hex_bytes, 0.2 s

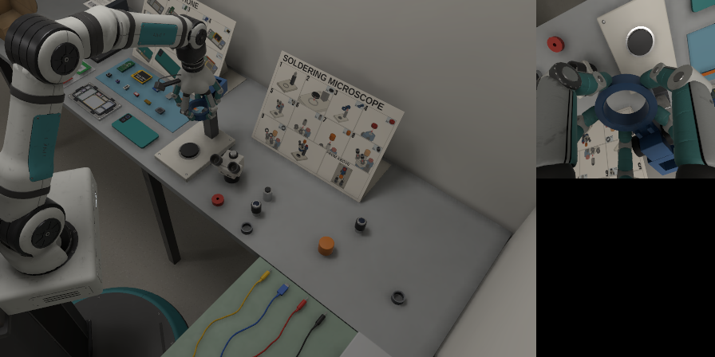R -181 951 1000, 0 100 -1, 45 0 89, 63, tips 0 -38 145, 37 -12 146, 24 32 146, -24 32 146, -37 -11 146. Base. Camera 1930, 1 79 62, 100 -2 0

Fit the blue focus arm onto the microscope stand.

9BD7748007F47EFA0CB18800800800800800800800800800800800800800800800800800800
